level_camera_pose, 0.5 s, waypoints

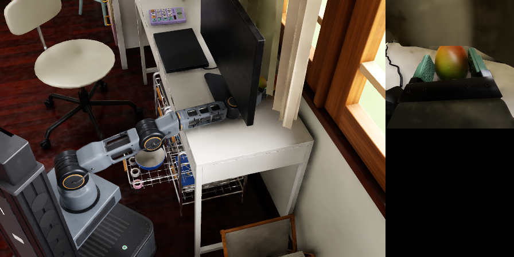R 282 1097 1331, 69 -5 72, 72 1 -70, 72. Camera 1911, 0 71 70, 100 0 0
R571774583569495572572501430072

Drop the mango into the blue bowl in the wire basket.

R571774581570495571571500430069
